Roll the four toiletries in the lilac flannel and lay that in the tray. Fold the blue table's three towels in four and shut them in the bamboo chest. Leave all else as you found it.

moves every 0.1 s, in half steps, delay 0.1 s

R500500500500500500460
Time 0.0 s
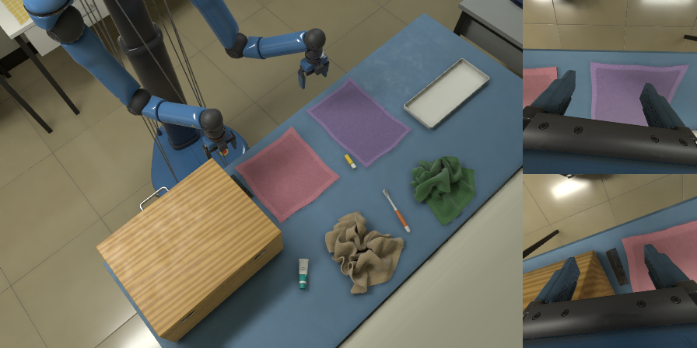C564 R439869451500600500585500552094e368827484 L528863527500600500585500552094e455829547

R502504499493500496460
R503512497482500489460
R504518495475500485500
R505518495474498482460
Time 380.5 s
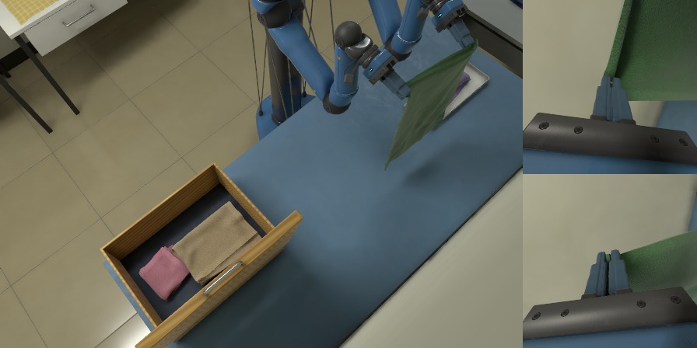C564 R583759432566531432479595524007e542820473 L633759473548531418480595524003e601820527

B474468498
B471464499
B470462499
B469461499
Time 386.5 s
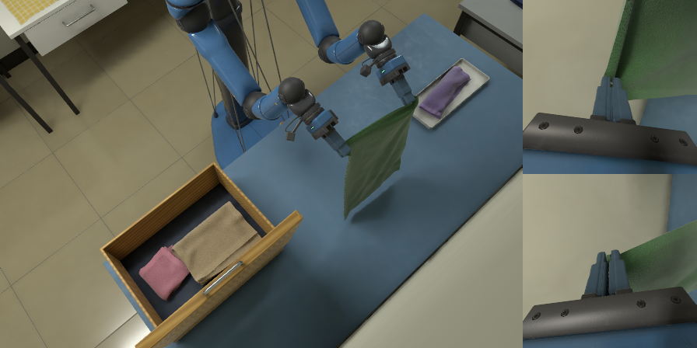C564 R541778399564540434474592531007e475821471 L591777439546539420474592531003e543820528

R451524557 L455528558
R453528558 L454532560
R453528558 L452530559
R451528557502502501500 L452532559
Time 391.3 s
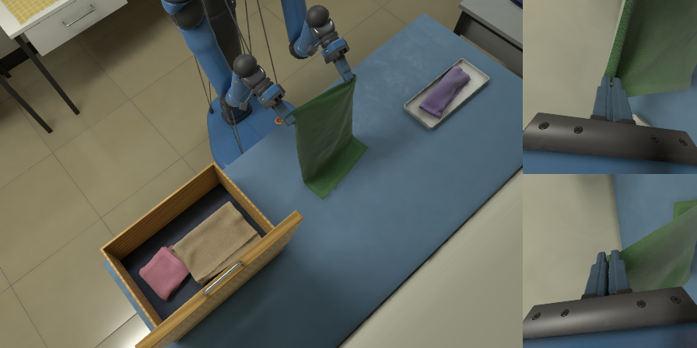C564 R504806445561549438468587537007e447851505 L553806486544548424469587537003e515850563

B484499501
hold
hold
hold
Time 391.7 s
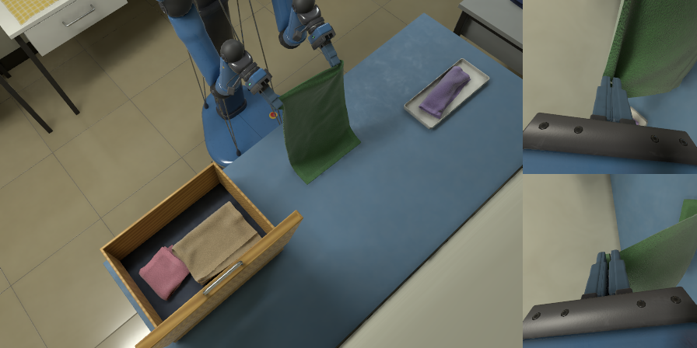C564 R496804455562548438469588536007e441851513 L545804496545547424469588536003e509850571

hold
hold
hold
hold
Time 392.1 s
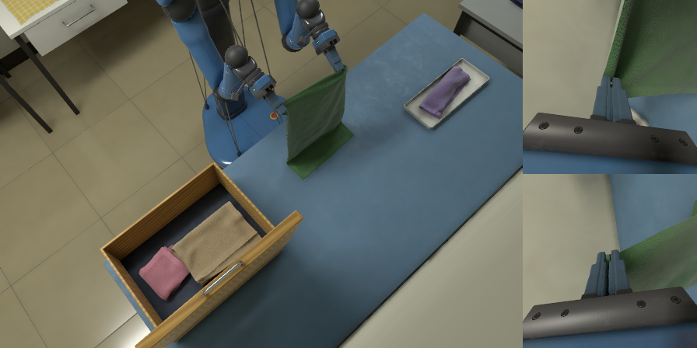C564 R498805453562549438468587537007e442851512 L547805494545548424469588537003e510850570

hold
hold
R501500498500500500500 L501500498500500500500
hold
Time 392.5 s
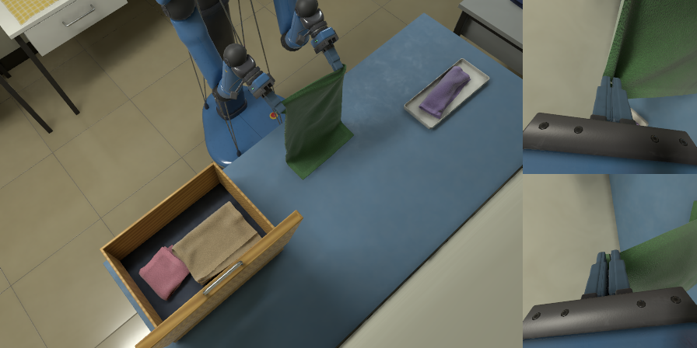C564 R498806453562549438468587537007e441851512 L547805494545548424469587537003e510850570

hold
R499498502
hold
hold
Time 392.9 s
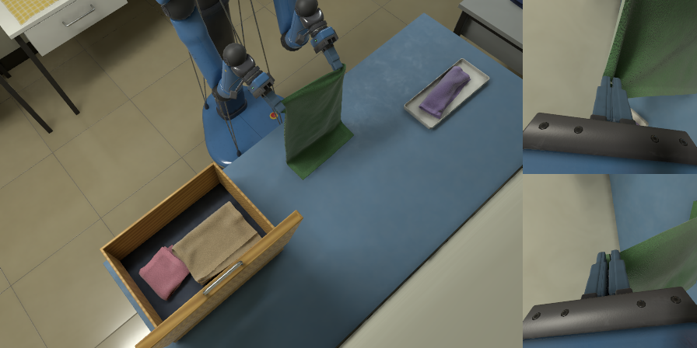C564 R498805454562549438468587536007e441851512 L546805494544548424469588537003e510850570

R501500498
L501500502
hold
hold
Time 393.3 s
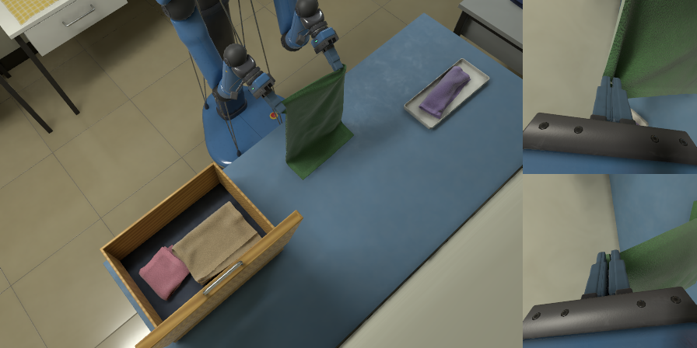C564 R498805453562549438468587536007e441851512 L547805494544548424469588537003e510850570

hold
hold
hold
hold
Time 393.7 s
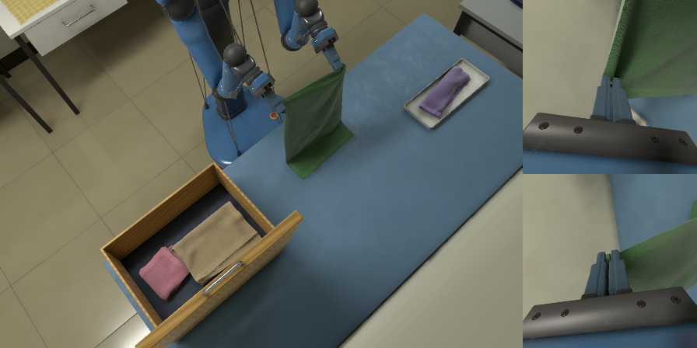C564 R498805453562549438468587536007e441851512 L547805494544548424469588537003e510850570

hold
hold
hold
hold
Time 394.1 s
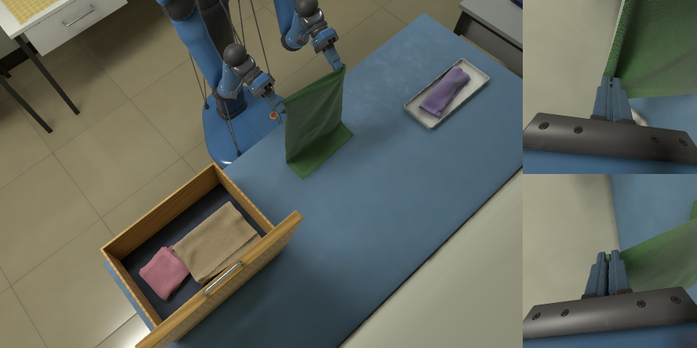C564 R498805453562549438468587536007e441851512 L547805494544548424469588537003e510850570

hold
hold
hold
hold
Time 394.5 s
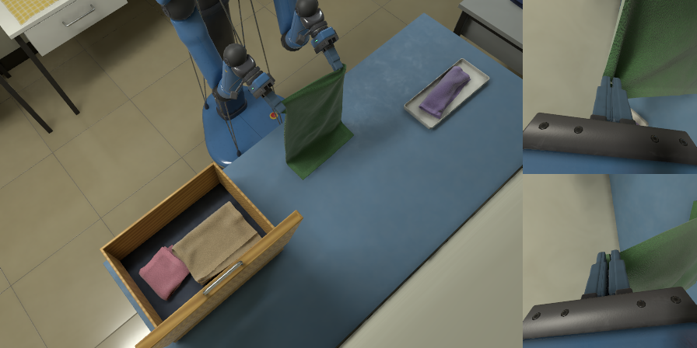C564 R498805453562549438468587536007e441851512 L547805494544548424469588537003e510850570

hold
hold
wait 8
R500500500e493496509 L499502502e495496511
Re486492515 Le493492519
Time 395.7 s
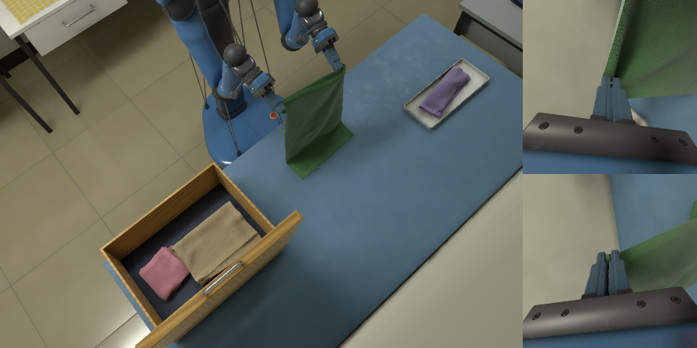C564 R498805453562549438468587536007e441851512 L547805494544548424469588537003e510850570

Re482490520 Le491490525
Re479488523 Le490488528
Re476484527 Le489484532
Re473480530 Le488480536
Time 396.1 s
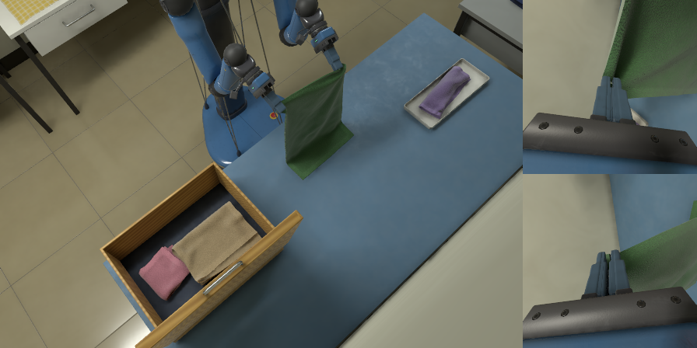C564 R498805453562549438468587537007e438848516 L546805494544548424469588537003e508847575

Re471478531 L502504501e487478540
Re471476531 Le487476540
Re471474531 Le485474537
Re471472531 Le485474537
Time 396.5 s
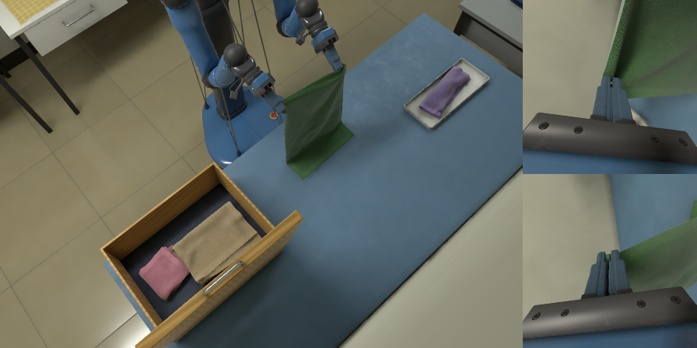C564 R498805453562549438468587537007e432843522 L547805494544548424469588537003e506842582

Re473472530 Le488472536
Re476474527 Le489474532
Re480476521 L499502502e491476526
Re483478518 Le492480523
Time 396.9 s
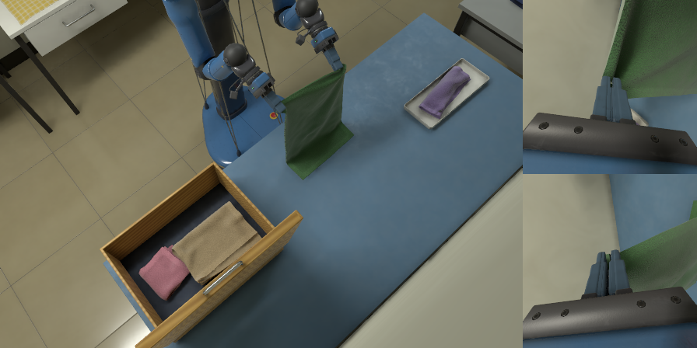C564 R498805453562549438468587537007e427837529 L547805494544548424469588537003e503836589

Re487482515 L501500502e493482519
R501498498 Le496488513
hold
hold
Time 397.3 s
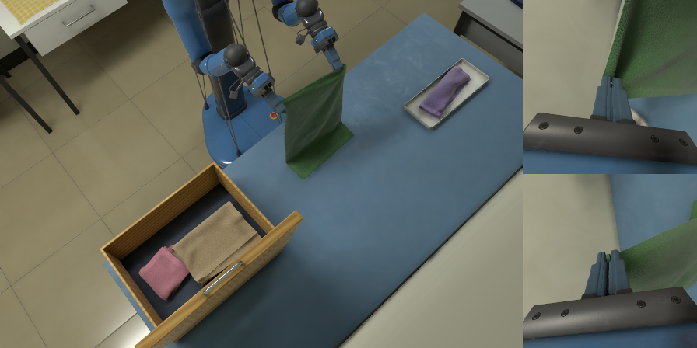C564 R498805453562549438468587537007e424833532 L547805494544548424469588537003e502832593

hold
hold
hold
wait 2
R489514511504502501500 L492516512504498501500
